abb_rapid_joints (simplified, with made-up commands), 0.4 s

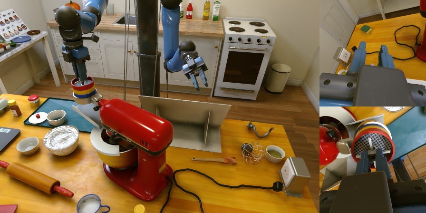R joints -22 78 33 0 -111 38, 702 39 405, 0 0 -100, -27 -96 0, 15. L joints 32 6 130 0 -66 -35, 533 493 360, 80 49 -34, 26 -80 -54, 27. Torso joints 838. Base. Camera 1335 587 837, -76 -26 -60, -33 94 1
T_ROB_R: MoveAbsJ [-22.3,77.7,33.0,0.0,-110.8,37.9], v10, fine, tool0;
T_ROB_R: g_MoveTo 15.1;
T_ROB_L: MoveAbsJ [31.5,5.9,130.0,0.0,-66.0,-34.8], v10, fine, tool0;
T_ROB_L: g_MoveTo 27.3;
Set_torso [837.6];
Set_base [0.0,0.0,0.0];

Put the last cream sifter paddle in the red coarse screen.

T_ROB_R: MoveAbsJ [-22.3,75.8,34.1,0.1,-109.8,37.9], v50, fine, tool0;
T_ROB_R: g_MoveTo 0.3;
T_ROB_L: MoveAbsJ [31.5,6.0,130.0,0.0,-66.1,-34.8], v10, fine, tool0;
Set_base [0.0,0.1,0.0];
